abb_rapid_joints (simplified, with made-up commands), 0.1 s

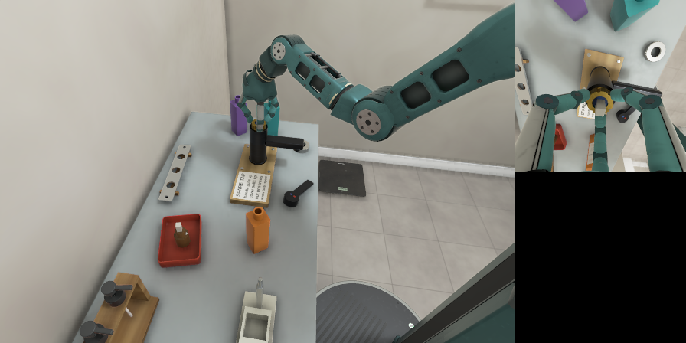R joints 3 26 79 14 -68 158, 592 -4 172, 0 0 -100, -95 -31 0, 37, tips 0 -27 152, 23 13 152, -23 13 152. Torso joints 820. Base. Camera 90 520 713, 48 -50 -72, -71 -70 1
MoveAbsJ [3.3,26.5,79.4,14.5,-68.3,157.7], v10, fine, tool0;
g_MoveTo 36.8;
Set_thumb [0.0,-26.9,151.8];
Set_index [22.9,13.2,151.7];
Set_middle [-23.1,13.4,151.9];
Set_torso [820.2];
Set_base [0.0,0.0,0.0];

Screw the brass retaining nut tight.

MoveAbsJ [2.6,26.4,79.5,10.7,-67.1,163.5], v200, fine, tool0;
g_MoveTo 38.7;
Set_thumb [0.0,-28.9,151.8];
Set_index [23.1,13.8,151.5];
Set_middle [-24.1,14.4,151.9];
